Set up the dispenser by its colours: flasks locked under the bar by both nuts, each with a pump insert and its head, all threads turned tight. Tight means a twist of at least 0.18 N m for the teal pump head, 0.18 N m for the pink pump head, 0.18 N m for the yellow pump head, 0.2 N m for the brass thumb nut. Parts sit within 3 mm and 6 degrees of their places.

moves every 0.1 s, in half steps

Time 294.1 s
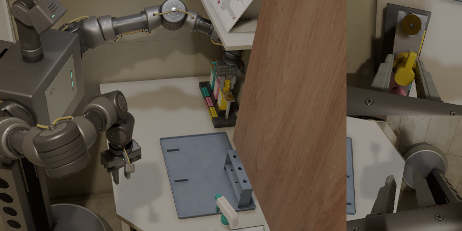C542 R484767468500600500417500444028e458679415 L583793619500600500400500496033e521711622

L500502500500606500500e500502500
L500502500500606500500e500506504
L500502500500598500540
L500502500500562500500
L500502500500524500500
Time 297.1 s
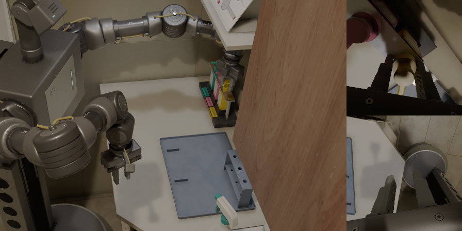C542 R484768468500600500417500444028e458679415 L583794619500600500573500432032e522717621

L498498499500502500490
hold
hold
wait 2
L500500500500548500500e498490503
L500500500500594500500
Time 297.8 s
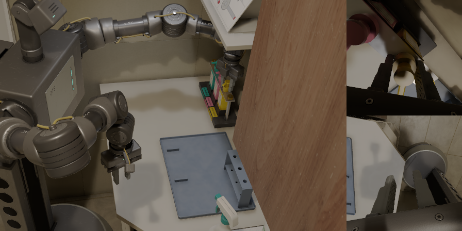C542 R484768468500600500417500444028e458679415 L583794619500600500563500422032e522716621

L497498501500612500500
L497498501500608500500e495476504
L498498499500570500500
hold
L500498500500508500500
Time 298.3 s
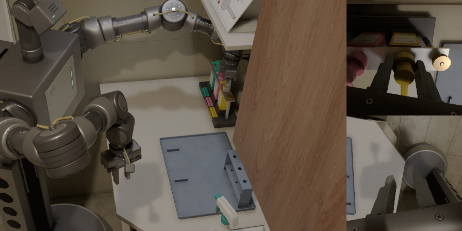C542 R484768468500600500417500444028e458679416 L583794619500600500497500400033e521712623

hold
hold
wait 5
L500498500500502500519
hold
hold
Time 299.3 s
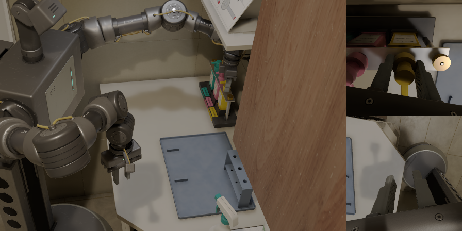C542 R484768468500600500417500444028e458679416 L583793619500600500496500400038e521712622

hold
hold
hold
L498490499
L498472499
L488466497
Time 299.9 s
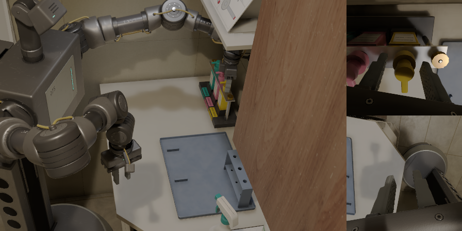C542 R484768468500600500417500444028e458679415 L583791619500600500496500400052e521710622

L466474494
L443486489
L428492480
L418494466e464476570
L414496450
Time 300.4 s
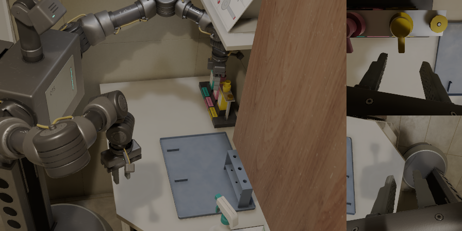C542 R484767469500600500417500444028e458679415 L568787615501600500496500400052e513703639

L415496436
L421496433
L442498448e495486501
L472500476
L493500493
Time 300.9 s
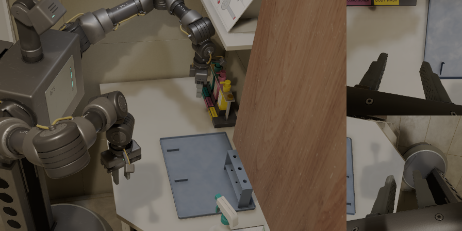C542 R484768468500600500417500444028e458679415 L551786602501600500496500400052e510700644

hold
L500502500
hold
hold
L498502499
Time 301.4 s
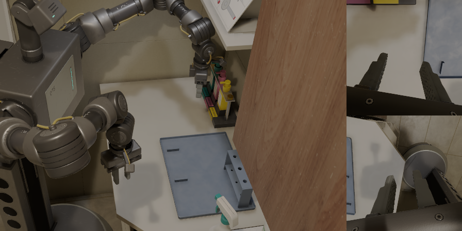C542 R484768468500600500417500444028e458679415 L551786601500600500496500400052e510700643

hold
hold
hold
hold
hold
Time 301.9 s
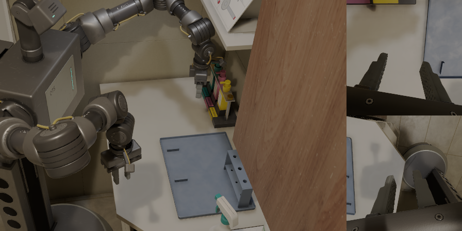C542 R484768468500600500417500444028e458679415 L551787601500600500496500400052e510700643

hold
hold
hold
hold
hold
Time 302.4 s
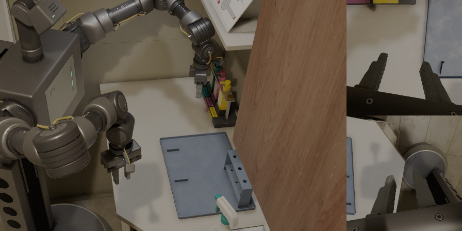C542 R484768468500600500417500444028e458679415 L551787601500600500496500400052e510700643

done
